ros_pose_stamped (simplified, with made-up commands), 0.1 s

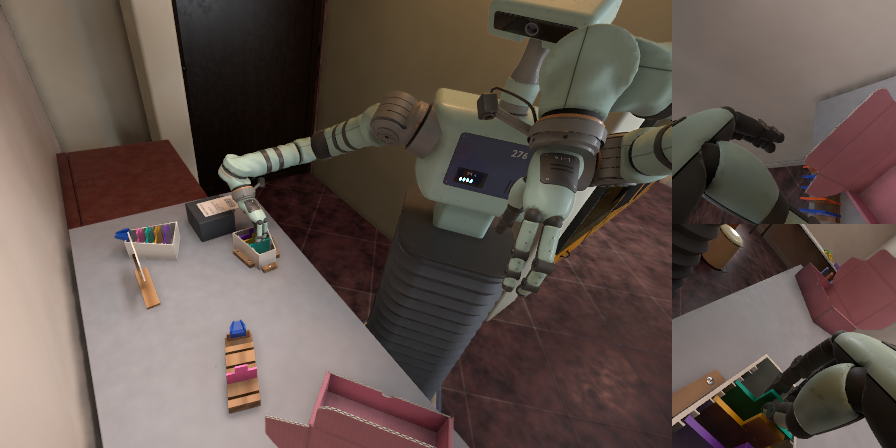R 155 -533 73, 11 12 -99, 60 79 16, 0, tips 13 33 104, 18 46 105, 1 46 105. L 484 -63 474, 0 0 -100, -100 0 0, 81, tips 13 10 103, 18 -89 104, 3 -90 105. Base. Camera 799 -204 693, -78 -14 -61, -27 95 13
right_pose: {position: {x: 0.1546, y: -0.5330, z: 0.0731}, orientation: {x: 0.318, y: 0.945, z: 0.074, w: 0.034}}
right_gripper: {position: 0.0002}
right_thumb: {thumb_x: 0.0127, thumb_y: 0.0333, thumb_z: 0.1037}
right_index: {index_x: 0.0176, index_y: 0.0462, index_z: 0.1054}
right_middle: {middle_x: 0.0005, middle_y: 0.0460, middle_z: 0.1049}
left_pose: {position: {x: 0.4837, y: -0.0627, z: 0.4736}, orientation: {x: -0.707, y: 0.707, z: -0.001, w: 0.001}}
left_gripper: {position: 0.0806}
left_thumb: {thumb_x: 0.0127, thumb_y: 0.0103, thumb_z: 0.1033}
left_index: {index_x: 0.0178, index_y: -0.0890, index_z: 0.1043}
left_middle: {middle_x: 0.0035, middle_y: -0.0895, middle_z: 0.1052}
base: {forward: 0.0000, left: 0.0000, turn_left: 0.000}

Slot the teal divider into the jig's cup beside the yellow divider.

right_pose: {position: {x: 0.1545, y: -0.5334, z: 0.0718}, orientation: {x: 0.319, y: 0.944, z: 0.073, w: 0.034}}
right_gripper: {position: 0.0026}
right_thumb: {thumb_x: 0.0127, thumb_y: 0.0318, thumb_z: 0.1037}
right_index: {index_x: 0.0176, index_y: 0.0480, index_z: 0.1054}
right_middle: {middle_x: 0.0005, middle_y: 0.0479, middle_z: 0.1049}
left_pose: {position: {x: 0.4838, y: -0.0632, z: 0.4735}, orientation: {x: -0.707, y: 0.707, z: 0.000, w: 0.001}}
